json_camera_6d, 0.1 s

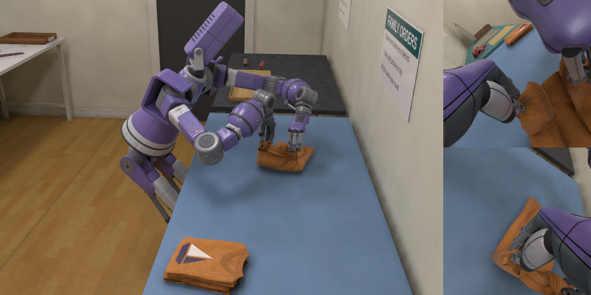R 166 -16 1950, -7 96 25, 35 -21 91, 1, tips 13 41 123, 21 56 125, 4 58 125, -13 52 122. L 283 2 1911, -6 96 27, 35 -23 91, 0, tips 17 -43 122, 19 -59 126, 4 -56 125, -13 -51 122. Base. Camera 1720, 0 -91 -42
{"right": {"position": [0.166, -0.016, 1.950], "rotation": [-0.933, -0.157, 0.325, 0.354, -0.212, 0.911], "gripper": 0.001, "thumb": [0.013, 0.041, 0.123], "index": [0.021, 0.056, 0.125], "middle": [0.004, 0.058, 0.125], "ring": [-0.013, 0.052, 0.122]}, "left": {"position": [0.283, 0.002, 1.911], "rotation": [-0.934, -0.148, 0.325, 0.352, -0.231, 0.907], "gripper": 0.000, "thumb": [0.017, -0.043, 0.122], "index": [0.019, -0.059, 0.126], "middle": [0.004, -0.056, 0.125], "ring": [-0.013, -0.051, 0.122]}, "base": [0.000, 0.000, 0.000]}

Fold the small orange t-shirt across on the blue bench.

{"right": {"position": [0.176, -0.034, 1.967], "rotation": [-0.932, -0.151, 0.328, 0.353, -0.182, 0.918], "gripper": 0.000, "thumb": [0.020, 0.078, 0.101], "index": [0.019, 0.033, 0.114], "middle": [0.005, 0.043, 0.118], "ring": [-0.012, 0.051, 0.121]}, "left": {"position": [0.294, -0.016, 1.928], "rotation": [-0.934, -0.147, 0.325, 0.350, -0.196, 0.916], "gripper": 0.000, "thumb": [0.021, -0.078, 0.101], "index": [0.020, -0.033, 0.113], "middle": [0.005, -0.044, 0.119], "ring": [-0.013, -0.051, 0.122]}, "base": [0.000, 0.000, 0.000]}
